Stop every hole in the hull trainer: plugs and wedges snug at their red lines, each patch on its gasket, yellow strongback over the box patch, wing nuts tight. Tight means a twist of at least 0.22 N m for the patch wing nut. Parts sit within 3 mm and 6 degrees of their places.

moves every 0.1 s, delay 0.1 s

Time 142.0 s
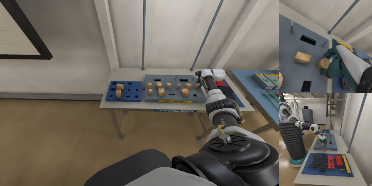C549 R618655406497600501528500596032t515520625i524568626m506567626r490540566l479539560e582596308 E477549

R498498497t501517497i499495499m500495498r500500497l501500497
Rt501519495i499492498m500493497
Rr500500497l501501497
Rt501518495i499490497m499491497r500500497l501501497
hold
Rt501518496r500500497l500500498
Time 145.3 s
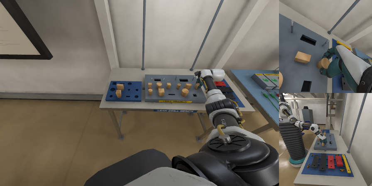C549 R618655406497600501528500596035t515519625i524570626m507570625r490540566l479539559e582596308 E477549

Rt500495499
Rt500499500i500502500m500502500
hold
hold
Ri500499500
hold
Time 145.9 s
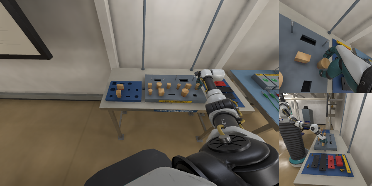C549 R618655406497600501528500596048t515515625i524578625m507578625r490540566l479539559e582596308 E477549

hold
R497484498t501503500i500499500m500499500
R492471498t501509499i500496500m500496500r500500498l500500499
R475470497t500503500i500498500m500499500r499500500l501500500
R454478497500499500500t500509498i500495499m500495499r500500498l500500499
R440487498500497500500t500497500i501500500m500499500r500500501l500500501
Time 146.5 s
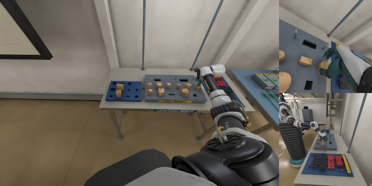C549 R608645406498600501527499596038t515522624i523575625m506575625r490540565l479539559e587598302 E477549

R436494499500495500500i500501500
R434498500500494500500m500502501
R434499500500494500500
R435498500500494500500
R435498500500493500500
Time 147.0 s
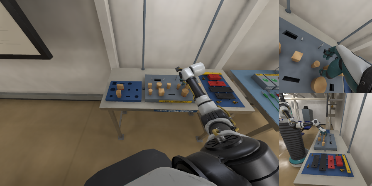C549 R576644406498600501518499598042t515518624i524576625m506576626r490540566l479539560e576609301 E477549

R435498500500492500500
R434498499500492500500
R436498499499493500500
R436499499499493500500
R435499500500492499500
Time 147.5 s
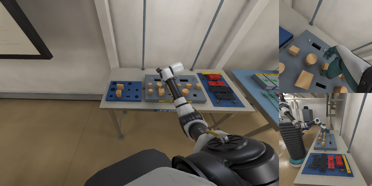C549 R543644406498600500505500600043t515518624i524576625m506576626r490540566l479539560e553617304 E477549

R435498499500492499500
R435498499500493500500
R435498499500494500500
R435498499500494500500
R437498499500495499500
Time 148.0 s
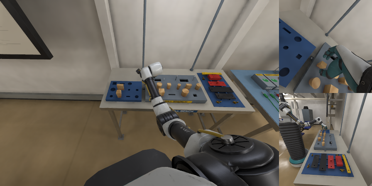C549 R510644406499600500493500600043t515518624i524576625m506576626r490540566l479539560e527616306 E477549

R440500499500496499500
R446501499501497500500
R459503499501498500500
R473505498
R486504498
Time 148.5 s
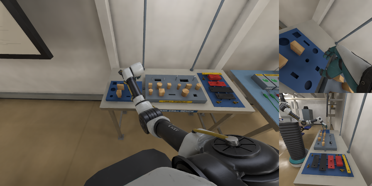C549 R486646406501600500488500599043t515518624i524576625m506576626r490540566l479539560e511611306 E477549

hold
hold
hold
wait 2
R500499500
R501499500
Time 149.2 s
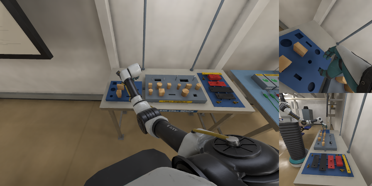C549 R485647406500600500488500599043t515518624i524576625m506576626r490540566l479539560e510611306 E477549

hold
hold
hold
B501503499
B505512495
B510525489
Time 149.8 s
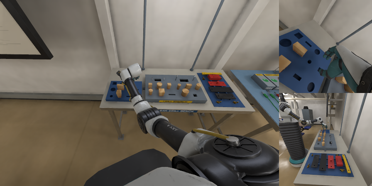C549 R485647406500600500488500599043t515518624i524576625m506576626r490540566l479539560e508611306 E477549

B515537484
B519547480
B522553478
B522555477
R504499501 B522554477
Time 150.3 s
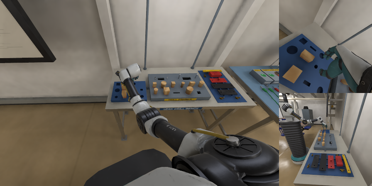C549 R484647406500600501488499599043t515518624i524576625m506576626r490540566l479539560e507610306 E477549

B520548479
B517541482
B513531486
B507518492
hold
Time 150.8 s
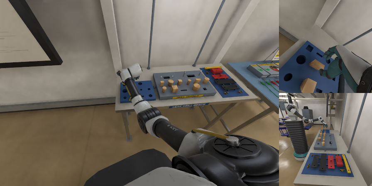C549 R486647406501600501488499599043t515518624i524576625m506576626r490540566l479539560e512611306 E477549

hold
hold
hold
hold
hold
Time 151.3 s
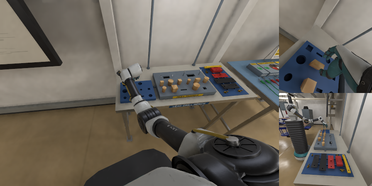C549 R485647406500600500488500599043t515518624i524576625m506576626r490540566l479539560e509610306 E477549

hold
hold
hold
R500503497
R499508495
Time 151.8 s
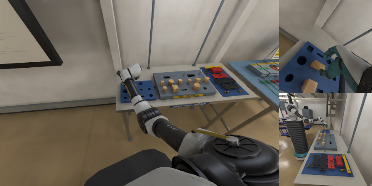C549 R485647406500600501488499599043t515518624i524576625m506576626r490540566l479539560e510611306 E477549

R498507496
hold
hold
hold
R500504498t500505500i500496500m500495500
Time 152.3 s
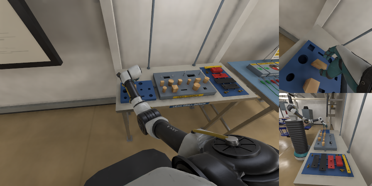C549 R485650405500600500488500599043t515518624i524576625m506576626r490540566l479539560e510611305 E477549

R500510498
R500514499499500500500t500505500i500496500m500494500
R499514499t500504500i500496500m500494500
R499509499i500496500m500494500
Rt500503500i500496500m500494499
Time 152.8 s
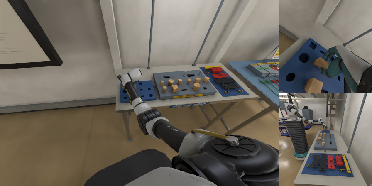C549 R485656405500600499488501599028t515525624i523569625m506566626r490540566l479539560e511612305 E477549

Rt500503500i500496500m500494499
Rt500504500i500496500m500495500
Rt499504500i500496500m500496500
Rt499504500i500496500m500496500
Rt500499500i500496500m499500500
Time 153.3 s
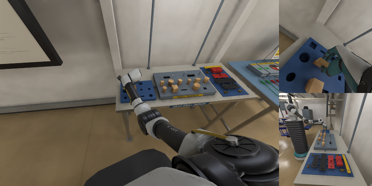C549 R485656405500600500488500599018t515529624i524563625m507560625r490540566l479539560e511612305 E477549

Ri500496500
Ri500496500
Ri500495500m501500500
Rt500502500i500499500
R500490499t500509498i499498499m500497499r500500499l500500499
